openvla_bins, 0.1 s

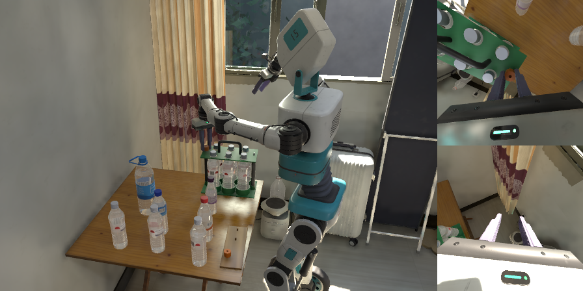R 222 -312 2243, -39 53 75, 73 -32 61, 50. L -65 10 2039, 1 89 46, -88 22 -41, 27. Base. Camera 1876, -1 -89 -46

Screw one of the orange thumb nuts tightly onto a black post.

128 128 128 128 128 128 100 128 128 128 129 130 129 81 128 128 128
